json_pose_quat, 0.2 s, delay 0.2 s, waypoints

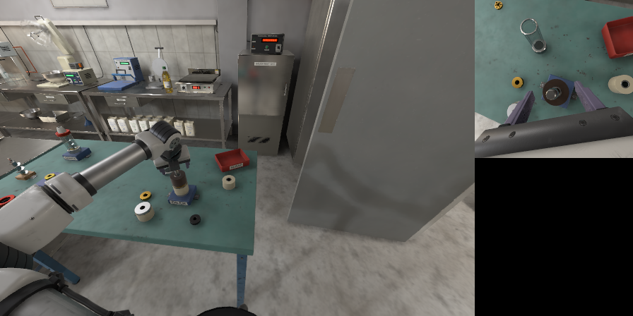R 793 151 164, 46 13 -88, 28 -96 1, 78. Base. Camera 256 -12 592, 79 -12 -60, -14 -99 0
{"arm": {"position": [0.793, 0.151, 0.164], "rotation": [0.032, -0.960, -0.136, -0.243], "gripper": 0.078}, "base": [0.000, 0.000, 0.000]}

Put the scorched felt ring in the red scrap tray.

{"arm": {"position": [0.793, 0.151, 0.114], "rotation": [0.033, -0.959, -0.140, -0.243]}}
